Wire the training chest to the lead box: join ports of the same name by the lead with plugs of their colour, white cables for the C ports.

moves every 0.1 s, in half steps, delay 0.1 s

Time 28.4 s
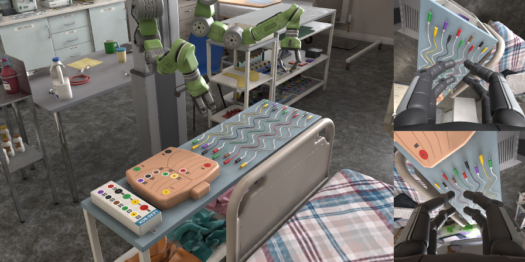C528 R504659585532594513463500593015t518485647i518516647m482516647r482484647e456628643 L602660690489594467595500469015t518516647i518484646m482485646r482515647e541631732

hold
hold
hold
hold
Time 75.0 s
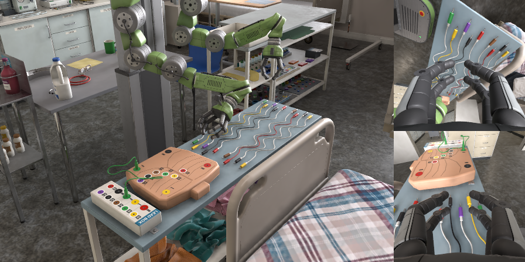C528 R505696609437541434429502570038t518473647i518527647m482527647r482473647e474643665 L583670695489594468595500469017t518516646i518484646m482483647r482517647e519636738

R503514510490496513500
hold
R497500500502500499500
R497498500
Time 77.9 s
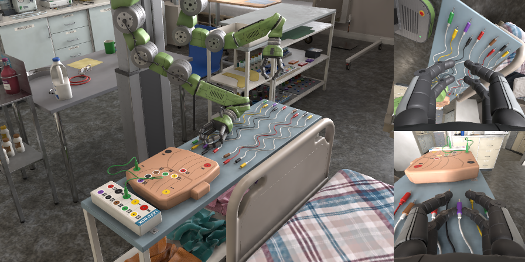C528 R503706607437534431426500567023t518480646i518519646m482511644r482489644e475649664 L582670695489594467595500469017t518516646i518484646m482483647r482517647e519636738

R496460501505502494500 L486514485525506486500t500510501i500490501m500491500r500509500
R493450498511506482500 L480514480529508483500t500510500i500490500m500490500r500510500
R490448497520508470500 L479516479533508480500
R490446497526510465500 L479520479535508481500
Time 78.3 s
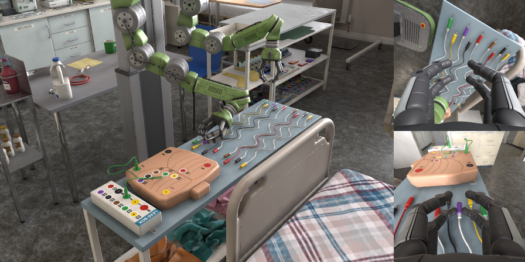C528 R503698606439546435428503569023t518480646i518519646m482511644r482489644e467646664 L580673692498599485593496464035t518526647i518475647m482475647r482525647e516639734

R493448498528512461500 L479522479535508481500
R495450496530512460500e480492493 L480522477535508481500e485510474
R493452498530512460500e465488487 L482522476535508481500e483502475
R493454498528512461500e481490492 L480522477534508479500e485502474
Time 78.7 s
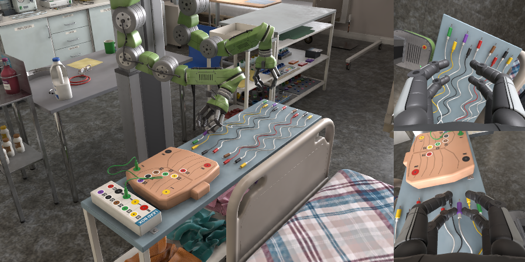C528 R502688606453575453436507576023t518480646i518519646m482511644r482489644e458643662 L577678688513598512590493457038t518527647i518473646m482473647r482527647e513641728

R492454499528512461500e490500490 L479524479534508479500e485502474
R492456499528512458500 L479526479535508481500
R490454497528512458500 L479522476534508479500
R488458494530512460500 L479524476534508479500
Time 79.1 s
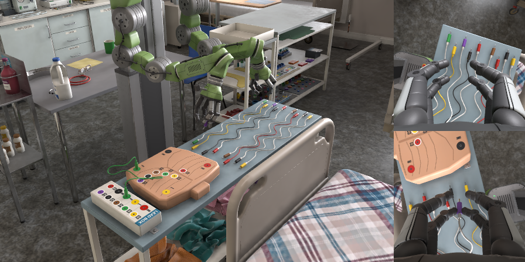C528 R501679607473592471444509582023t518480646i518519646m482511644r482489644e453643660 L573683684527590533587492451038t518527647i518473646m482473647r482527647e511642723

R484464489528512461500 L479526479535508481500
R473476478525510466500 L479528479535508481500
R465486467521508471500 L477528477533508480500
R462492464519506475500 L477528477533508480500
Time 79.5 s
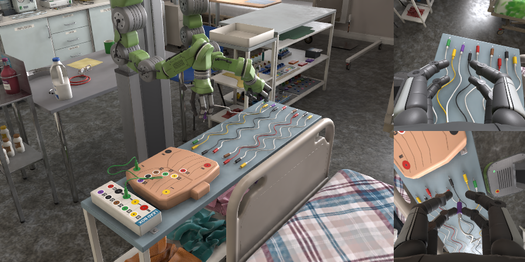C528 R497672603503600495454506589023t518480646i518519646m482511644r482489644e444642655 L569689679544570556582494443038t518527647i518473646m482473647r482527647e508645713

R462496464517506477500e472486483 L480528477534508482500e497506472
R461498462516508478500e472484483 L481528479534508482500
R461496465516508478500e477492480 L481526482532506483500
R467496470514506479500 L483522485525506486500
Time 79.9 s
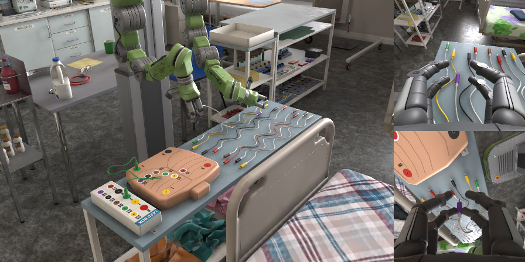C528 R491671596519598506459503591023t518480646i518519646m482511644r482489644e440640652 L565694674555549567578497438038t518527647i518473646m482473647r482527647e507646704

R473494475509504483500 L489516488517506489500
R483496488506502491500 L492510496509502496500
L497502502502500499500
hold
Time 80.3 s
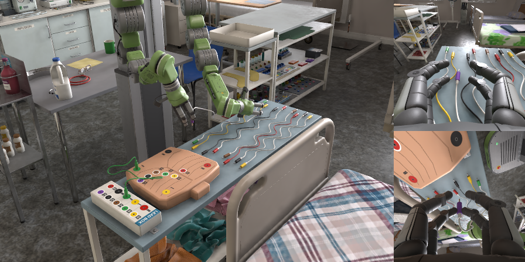C528 R485670590532594513463500593023t518480646i518519646m482511644r482489644e436640648 L563697671561534572576500435038t518527647i518473646m482473647r482527647e506646696

L501500504
L500500503500500500500
hold
hold
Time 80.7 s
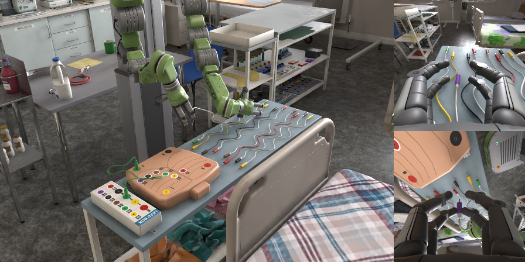C528 R485670591532594513462500593023t518480646i518519646m482511644r482489644e437640648 L563697672561534571576500435038t518527647i518473646m482473647r482527647e506646696

hold
L504510512500508500500t500497500i500502500m500504500r500497500
L507520520500514500500t500492500i500508500m500506500r500491500
L507524520500512500500t500495500i500510500m500506500r500494500
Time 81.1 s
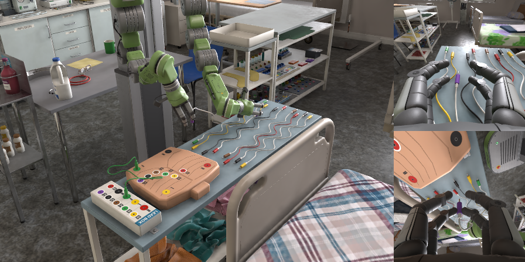C528 R485670590532594513463500593023t518480646i518519646m482511644r482489644e437640648 L563698672563534570574500433037t518526647i518473646m482473647r482527647e506648698

L505522514500508500500t500495500i500505500m500506500r500494500
L502522509t500496500i500505500m500506500r500495500
L500520503t500489496i500513495m500515494r500484494
L500512500t500498500i500501500m500503500r500498500
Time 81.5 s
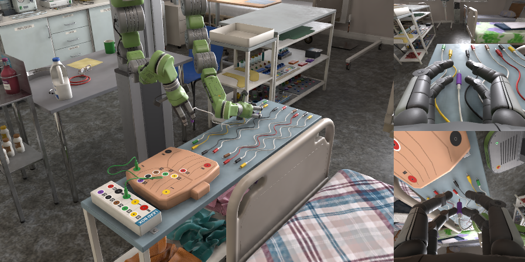C528 R485670591532594513463500593023t518480646i518519646m482511644r482489644e437640648 L564704675567534566570501429022t518519647i518481646m482481647r482519647e505652702

L498506501t500492497i500511496m500512495r500488495
Lt500503502i500495502m500496502r500505502
Li500496502m500495502r500506502
Lt500505502r500507503
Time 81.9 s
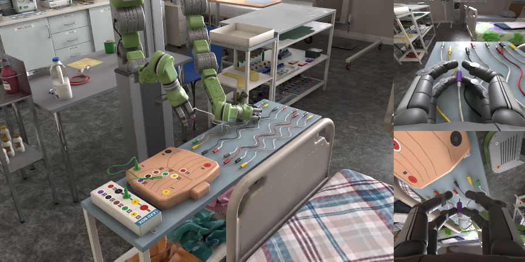C528 R485670590532594513462500593023t518480646i518519646m482511644r482489644e437640648 L564705674567534566570500428006t518512645i518490644m482487645r482512645e505652701

Lm500495502r500506502
Lt500503500i500497500m500500501r500501501
Lt500503500i500496500m500521490r500479490
L501504504r500478490
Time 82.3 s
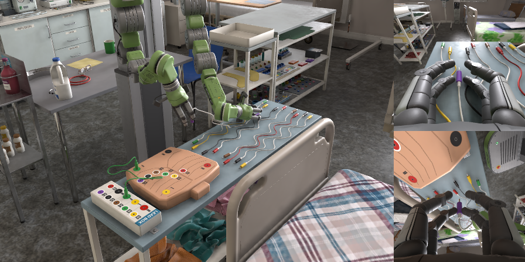C528 R485670590532594513463500593023t518480646i518519646m482511644r482489644e437640648 L564705674567534566570500428019t518518647i518483646m482485647r482515646e505652701

Lm499516492r499482491
Lm499515493r499483492
Lm499515493r499483492
Lm499515493r499483492
Lm499515493r499483492
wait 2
R506500508 L499474506494498505500
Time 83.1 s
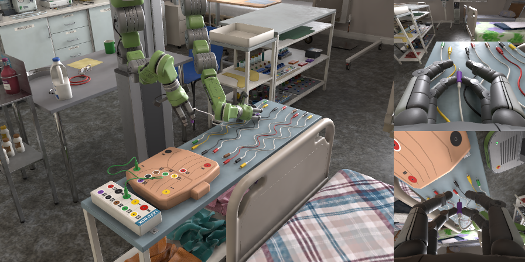C528 R485670590532594513463500593023t518480646i518519646m482511644r482489644e437640648 L564705674567534566570500428023t518519647i518480646m482489645r482511644e505652701

R511500514 L503448508484496509500
R513498520 L507442512471492517500
R514496522 L509450516458488524500
R515496523 L509450516452486529500
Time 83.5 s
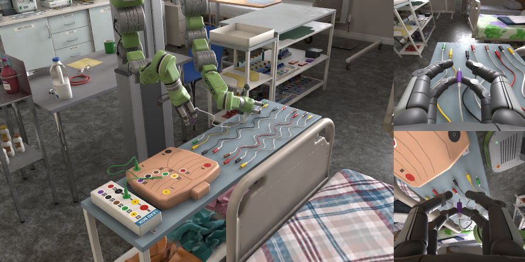C528 R487670593532594513462500593023t518480646i518519646m482511644r482489644e437641650 L565696675560551561573496432023t518519647i518480646m482489645r482511644e505650711

R517498522 L512450516447484533500
R520498523 L512452516445484534500
R520498523 L512452516445484534500
R517498522e502498509 L509454516445484534500e510480523
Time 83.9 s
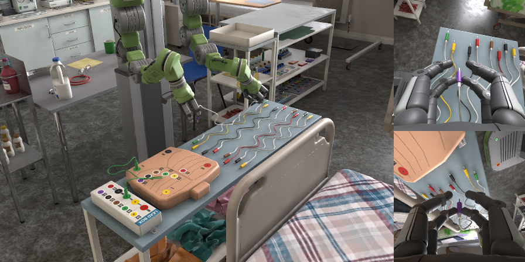C528 R492670598532594513463500593023t518480646i518519646m482511644r482489644e438642652 L567687678537585538582490444023t518519647i518480646m482489645r482511644e507644722

R513498520e500496510 L508456517445484534500
R513498517e500500507 L508456517445484534500e509484521
R512500516e501504502 L505460514447484536500e515482533
R510500513e504506502 L506464511450486533500e514490532
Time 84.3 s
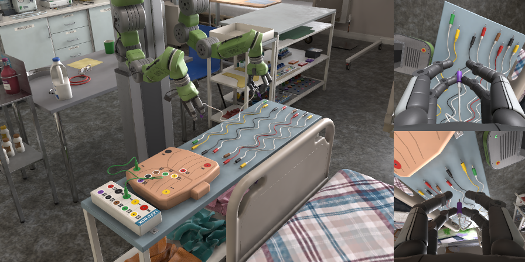C528 R495670601532594513462500593023t518480646i518519646m482511644r482489644e438642654 L568677680510599502590492458023t518519647i518480646m482489645r482511644e511640731

R508498511e504504502 L504466509453488528500e513496527
R506500511e504502502 L503474508463490524500e509500521
R504498509e502498503 L501478504473492518500e510502513
R502498506 L498490504484496509500e506504505
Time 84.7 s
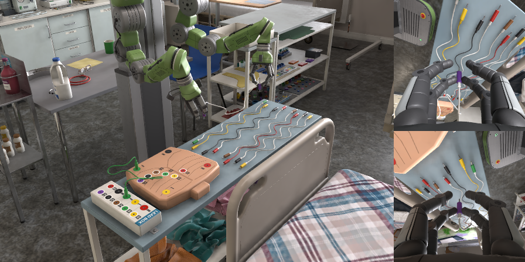C528 R497670603532594513463500593023t518480646i518519646m482511644r482489644e438642654 L569671681493596473594498467023t518519647i518480646m482489645r482511644e512640735

Le501502502
hold
hold
hold
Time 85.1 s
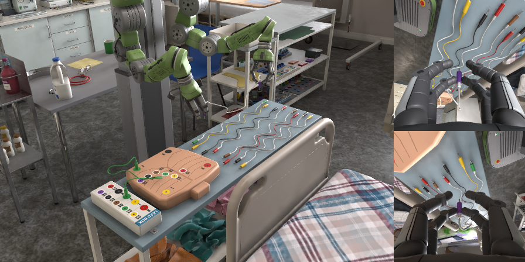C528 R497670604532594513463500593023t518480646i518519646m482511644r482489644e438642655 L569670681489594467595500469023t518519647i518480646m482489645r482511644e513640736

L498498501
hold
hold
B500498500
B499494500
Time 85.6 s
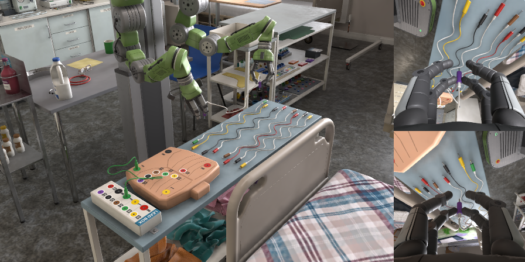C528 R497670604532594513463500593023t518480646i518519646m482511644r482489644e438642654 L569670681489594467595500469023t518519647i518480646m482489645r482511644e513640736

B498488500
B498481500
B497474500
B496468500
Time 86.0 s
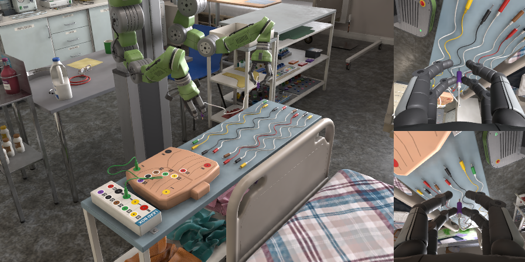C528 R494670602531594513462500593023t518480646i518519646m482511644r482489644e435642652 L566670679489594467595500469023t518519647i518480646m482489645r482511644e509640733

L495498496 B495463500
B495458500
B494453500
B493448500
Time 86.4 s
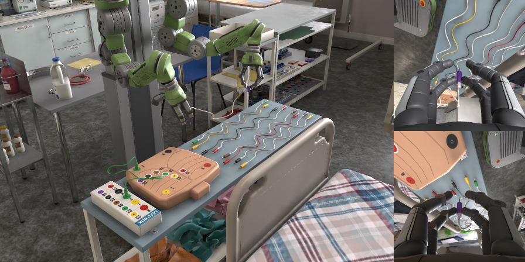C528 R479670589532594513463500593023t518480646i518519646m482511644r482489644e418642638 L551670666489594467595500469023t518519647i518480646m482489645r482511644e492640719

B493444500
B493441500
B492439500
B491437500
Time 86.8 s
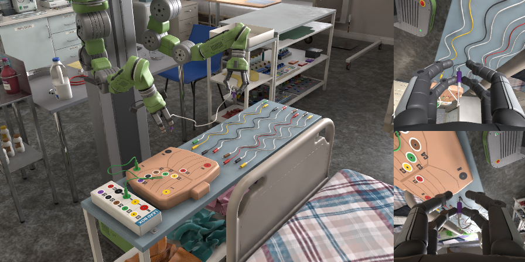C528 R459670573532594513463500593023t518480646i518519646m482511644r482489644e398642621 L531670650489594467595500469023t518519647i518480646m482489645r482511644e472640702

B492435500
B492434500
B492434500
B491435500
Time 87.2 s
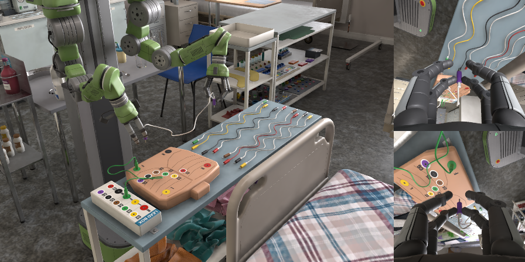C528 R437670555532594513462500593023t518480646i518519646m482511644r482489644e375642603 L509670631489594467595500469023t518519647i518480646m482489645r482511644e449640684

B492436500
B492438500
B493440501
B493444501
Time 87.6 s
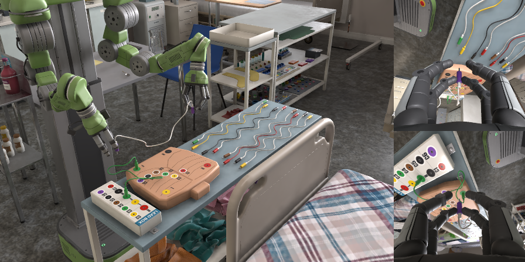C528 R417670538532594513462500593023t518480646i518519646m482511644r482489644e359642589 L489670615489594467595500469023t518519647i518480646m482489645r482511644e433640670

B493447500
B493451499
B494456500
B495461500
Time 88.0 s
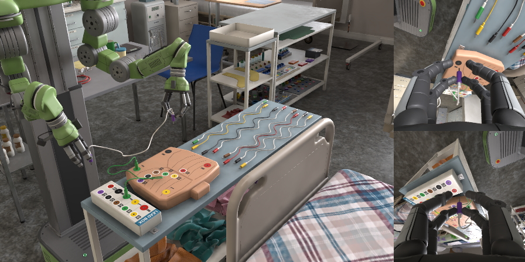C528 R397670521532594513462500593023t518480646i518519646m482511644r482489644e336642571 L468670598489594467595500469023t518519647i518480646m482489645r482511644e411640652

B496467500
B497473500
B498479500
B498485500
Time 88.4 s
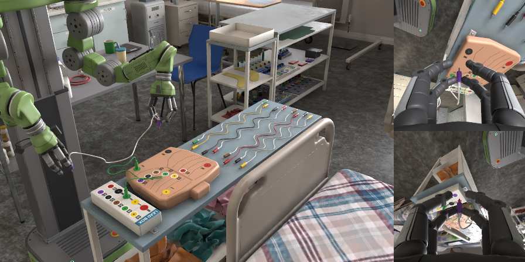C528 R386670513532594513462500593023t518480646i518519646m482511644r482489644e327642563 L458670589489594467595500469023t518519647i518480646m482489645r482511644e401640644

B499492500
hold
hold
hold
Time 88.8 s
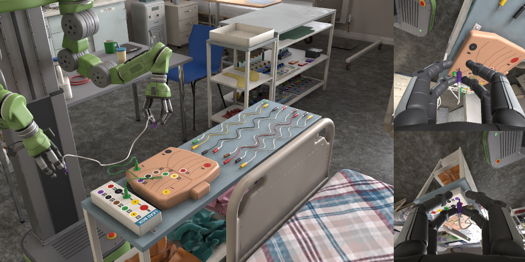C528 R384670511532594513462500593023t518480646i518519646m482511644r482489644e325642562 L455670588489594467595500469023t518519647i518480646m482489645r482511644e399640643

hold
hold
hold
R511500514 L477498477
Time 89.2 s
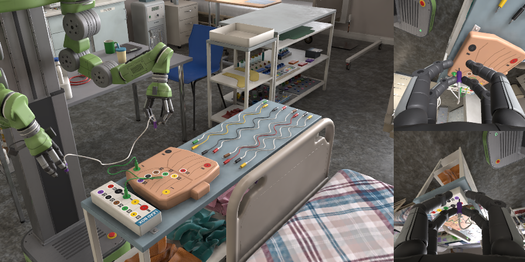C528 R384670511532594513462500593023t518480646i518519646m482511644r482489644e325642562 L456670588489594467595500469023t518519647i518480646m482489645r482511644e399640643

R529500531 L458500452
R542500541 L446500436
R547502545 L438500429
R552506536 L436500426500500500500
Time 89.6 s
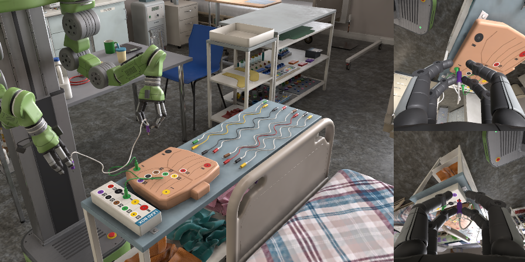C528 R390670516531594513462500593023t518480646i518519646m482511644r482489644e327644563 L448670579489594467595500469023t518519647i518480646m482489645r482511644e397641641

R556508520 L436502423
R554518494502500499500 L445502418
R546530475 L460504415
R531542474 L497506417501500502500
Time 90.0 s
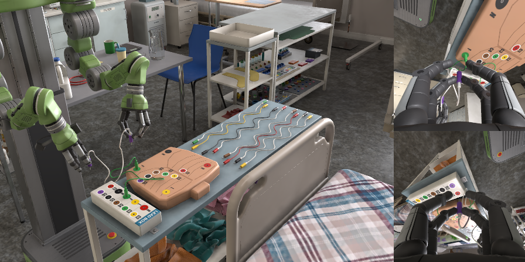C528 R402673520531594513462499593023t518480646i518519646m482511644r482489644e333646561 L435671561490594468595500469023t518519647i518480646m482489645r482511644e395642635

R513550485 L532512420
R504544495 L553524432
R498534501 L556538445
R497524502 L541548468
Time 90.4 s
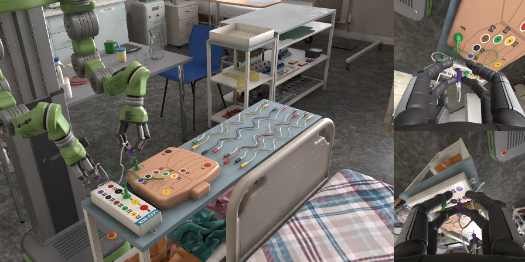C528 R407684516531594514462499593023t518480646i518519646m482511644r482489644e335651559 L441676542488594469595502469023t518519647i518480646m482489645r482511644e405640619

R497516502 L523552487
R497512502 L509544498
R498508501 L502528503
R498504501 L501518504
